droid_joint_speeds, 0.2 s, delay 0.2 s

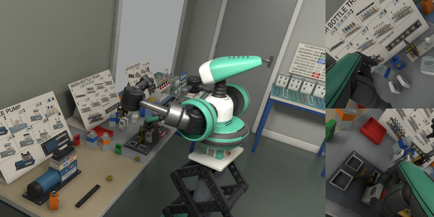R joints 96 13 -101 119 47 -85 97, 366 100 78, -1 -2 -100, 96 26 -2, 16, tips 16 25 124, 16 68 125, 6 45 63, -10 43 56, -22 41 51. L joints 108 33 -99 100 61 -79 83, 573 77 166, 0 0 -100, -98 -20 0, 71, tips 15 12 123, 16 -105 124, 6 -44 74, -10 -40 66, -21 -39 59. Torso joints 228. Base. Camera -440 1208 882, 51 -75 -42, -77 -61 17

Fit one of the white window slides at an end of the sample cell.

[-0.04, 0.01, -0.04, -0.01, -0.06, 0.03, 0.01, 0.99, -0.009, -0.003, 0.004, 0.000, 0.000, 0.000, 0.000, 0.000, 0.000, 0.000, 0.000, 0.000, 0.000, 0.000, 0.000, 0.00, 0.00, 0.00, -0.01, 0.00, 0.00, 0.00, 0.25, 0.000, 0.000, 0.000, 0.000, 0.000, 0.000, 0.000, 0.000, 0.000, 0.000, 0.000, 0.000, 0.000, 0.000, 0.000, 0.000, 0.000, 0.000, 0.00]
